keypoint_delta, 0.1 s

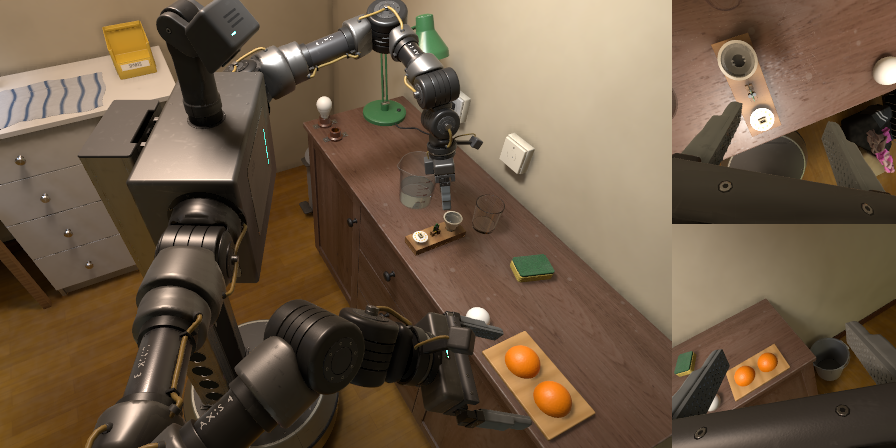R 213 561 261, 91 42 3, 3 1 -100, 110. L 274 793 851, 18 96 -21, -11 -19 -98, 76. Base. Camera 984, -1 72 69, 100 1 0

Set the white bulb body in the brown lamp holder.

R500500500 L527523509498512519468500522 B500500500
